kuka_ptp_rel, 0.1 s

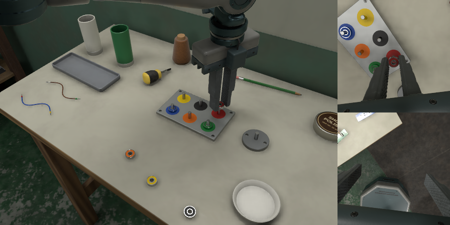R joints 97 7 -82 62 -88 101 -123, 711 4 1017, 0 0 -100, 0 -100 0, 128. L joints 99 57 -117 59 105 -75 104, 658 624 846, 0 0 -100, 97 26 0, 21. Torso joints 644. Camera 453 177 1293, 13 70 -70, 97 -23 -5

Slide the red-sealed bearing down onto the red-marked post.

L: PTP_REL {A1 -0.06, A2 0.04, A3 0.03, A4 0.03, A5 -0.03, A6 0.05, A7 0.00}
L: GRIP(0.0)
